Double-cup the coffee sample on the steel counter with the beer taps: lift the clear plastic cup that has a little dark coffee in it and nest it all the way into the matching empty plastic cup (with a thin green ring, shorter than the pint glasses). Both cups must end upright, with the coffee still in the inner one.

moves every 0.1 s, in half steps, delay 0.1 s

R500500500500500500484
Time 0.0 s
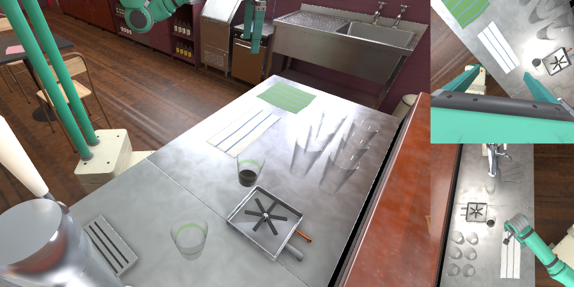C542 R530565447500600500507500400128e515521538

R500506494499502498500
R499516484498506494500
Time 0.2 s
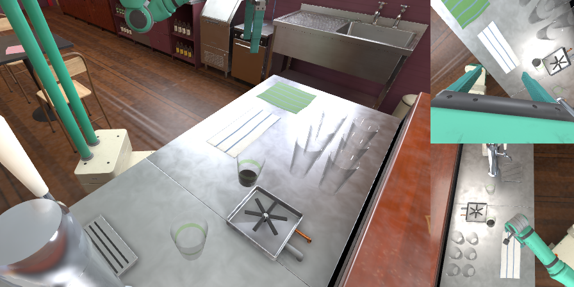C542 R530566446500600500507500400112e515521538

R497532466496510487500
R495548445495516481500
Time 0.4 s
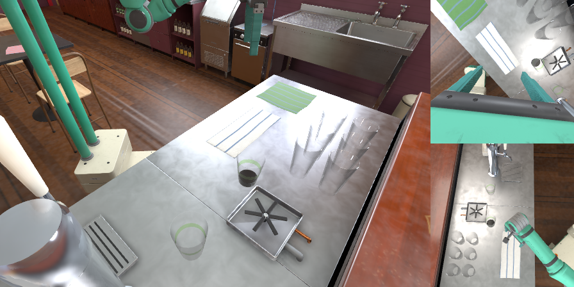C542 R530569443505600499503498400112e515522537

R493560431493520477500
R493568423492522473500
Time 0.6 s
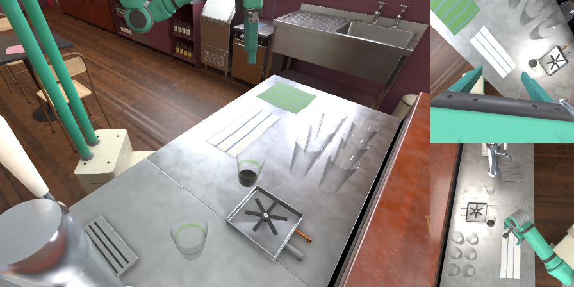C542 R530573438511599497498497400112e515523535

R494570421492524471500
R492570419490524472500e508532460
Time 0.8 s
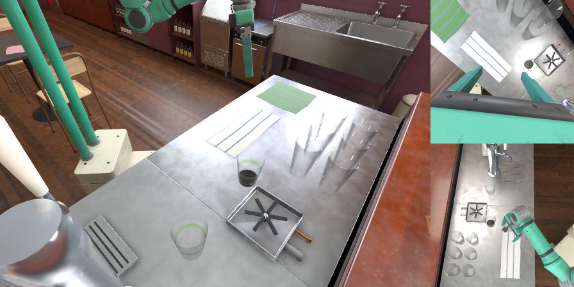C542 R529583427523597492487495401112e516526529

R492568421490524472500e515558456
R494568421490524472500e512560453
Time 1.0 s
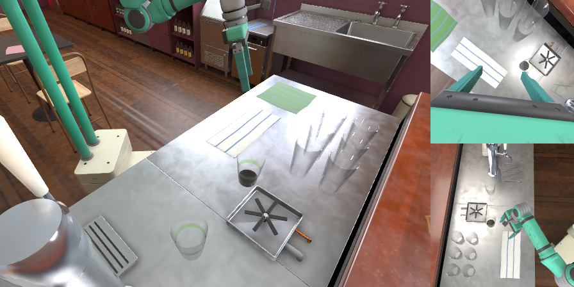C542 R528590419532594486477494403112e517532524

R492570419492524471500e503544451
R490568420492524471500e498534451
